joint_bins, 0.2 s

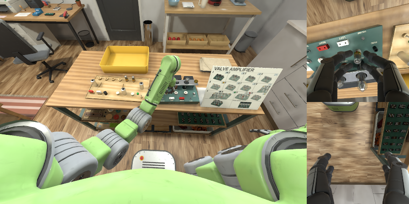R joints 71 -13 74 55 112 157 39, 217 -594 868, 0 0 -100, 100 3 0, 126, tips 18 -74 147, 18 74 147, -18 74 147, -18 -74 147. L joints -31 25 30 69 113 152 44, 553 -74 902, 17 -3 -98, 21 98 0, 24, tips 19 20 147, 18 -20 147, -18 -20 147, -18 21 147. Torso joints 645. Base. Camera 101 0 1476, 52 2 -86, 4 -100 0

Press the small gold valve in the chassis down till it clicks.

128 128 128 128 128 128 128 255 128 128 128 128 128 128 128 128 128 128 128 128 128 128 124 130 132 124 132 11 128 126 126 128 132 125 128 133 125 128 123 125 128 128 128 128
